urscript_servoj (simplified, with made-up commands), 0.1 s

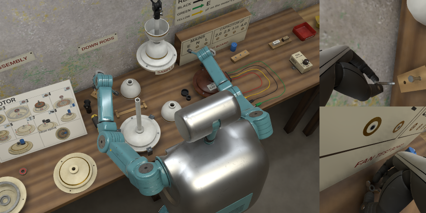R joints 55 15 -11 51 -13 -77 70, 660 -409 849, 13 5 -99, 38 -92 0, 13, tips 17 27 106, 17 67 108, 6 44 74. L joints 66 12 -34 59 17 -65 -17, 724 223 953, 25 43 -87, -86 50 0, 0, tips 15 -37 124, 16 -58 125, 7 -44 63. Torso joints 304. Base. Camera -373 444 2452, 47 -26 -84, -46 -89 1
right: servoj([0.9655, 0.2609, -0.1839, 0.8960, -0.2330, -1.3414, 1.2272])
right: rq_move(221)
right: set_thumb([0.017, 0.027, 0.106])
right: set_index([0.017, 0.067, 0.108])
right: set_middle([0.006, 0.044, 0.074])
left: servoj([1.1510, 0.2169, -0.5885, 1.0378, 0.2927, -1.1414, -0.2990])
left: rq_move(255)
left: set_thumb([0.015, -0.037, 0.124])
left: set_index([0.016, -0.058, 0.125])
left: set_middle([0.007, -0.044, 0.063])
set_torso([0.304])
set_base([0.000, 0.000, 0.0000])

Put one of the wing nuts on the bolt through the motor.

right: servoj([0.9649, 0.2579, -0.1856, 0.8752, -0.2370, -1.3223, 1.2352])
right: set_index([0.017, 0.066, 0.108])
right: set_middle([0.006, 0.043, 0.074])
left: servoj([1.1513, 0.2165, -0.5886, 1.0366, 0.2927, -1.1408, -0.2992])
left: set_thumb([0.017, -0.051, 0.119])
left: set_index([0.018, -0.045, 0.120])
left: set_middle([0.006, -0.044, 0.063])
set_base([0.000, 0.000, -0.0001])
